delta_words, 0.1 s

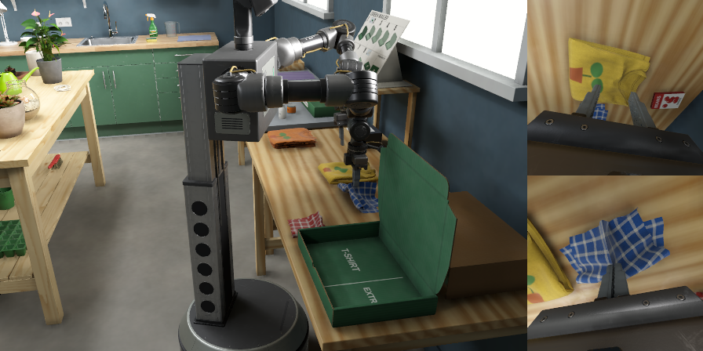R 316 769 1636, 0 100 0, 9 0 -100, 2. L 333 707 1900, 6 99 -13, 99 -5 15, 51. Base. Camera 1658, -1 41 91, 100 2 0

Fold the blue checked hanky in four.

R right 3 up 19 cw 8 close 2 L right 0 B500500500
